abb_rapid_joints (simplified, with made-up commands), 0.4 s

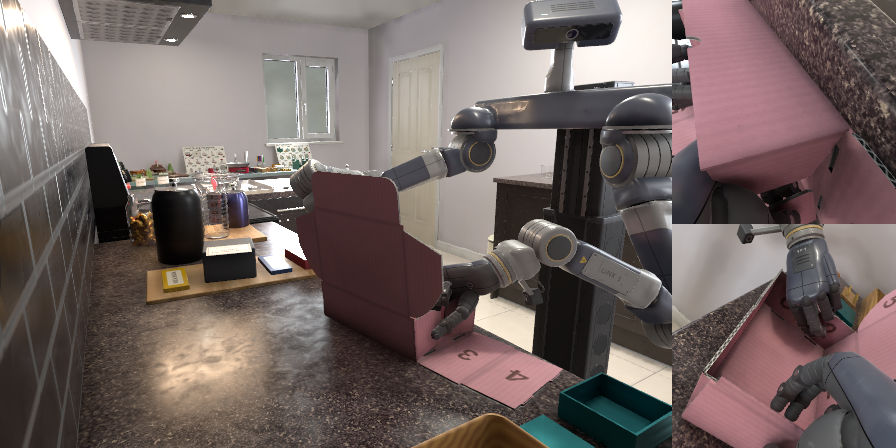R joints 20 73 -64 55 100 -85 -69, 559 -42 51, -1 8 -100, -16 98 8, 27, tips 16 29 123, 24 70 125, 6 71 125, -10 40 63, -21 39 57. L joints 63 26 -74 113 29 -55 -73, 547 171 34, 80 28 -53, -29 96 7, 0, tips 13 -39 124, 24 -51 125, 5 -50 123, -10 -43 56, -22 -42 51. Torso joints 572. Base. Camera 974 643 350, -47 -86 -22, -88 48 -2
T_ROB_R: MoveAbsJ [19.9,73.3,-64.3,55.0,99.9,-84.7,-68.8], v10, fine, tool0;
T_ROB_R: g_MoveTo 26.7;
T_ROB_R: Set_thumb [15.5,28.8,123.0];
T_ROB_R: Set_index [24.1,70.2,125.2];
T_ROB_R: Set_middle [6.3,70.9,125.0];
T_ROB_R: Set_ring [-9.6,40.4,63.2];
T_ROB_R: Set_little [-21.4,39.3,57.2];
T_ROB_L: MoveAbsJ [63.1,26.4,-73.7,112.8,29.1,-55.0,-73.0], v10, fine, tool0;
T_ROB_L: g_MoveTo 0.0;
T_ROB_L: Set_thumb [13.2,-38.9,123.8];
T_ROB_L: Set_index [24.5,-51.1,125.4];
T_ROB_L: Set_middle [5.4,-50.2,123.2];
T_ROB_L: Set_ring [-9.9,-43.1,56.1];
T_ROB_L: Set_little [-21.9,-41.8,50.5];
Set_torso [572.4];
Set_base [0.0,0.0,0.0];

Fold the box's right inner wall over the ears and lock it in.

T_ROB_R: MoveAbsJ [18.6,75.3,-66.4,55.1,96.9,-85.6,-66.4], v30, fine, tool0;
T_ROB_R: g_MoveTo 10.1;
T_ROB_R: Set_thumb [15.5,30.8,123.1];
T_ROB_R: Set_index [23.1,65.2,124.2];
T_ROB_R: Set_middle [6.3,67.9,124.1];
T_ROB_R: Set_ring [-9.7,40.4,63.6];
T_ROB_R: Set_little [-21.2,39.3,57.7];
T_ROB_L: MoveAbsJ [62.9,25.2,-74.9,109.8,27.8,-52.8,-74.2], v30, fine, tool0;
T_ROB_L: Set_thumb [20.0,-74.5,104.6];
T_ROB_L: Set_index [18.4,-32.9,115.9];
T_ROB_L: Set_middle [4.6,-34.9,114.2];
T_ROB_L: Set_ring [-10.1,-42.4,55.9];
T_ROB_L: Set_little [-21.3,-40.9,50.9];
Set_base [0.0,0.1,0.0];
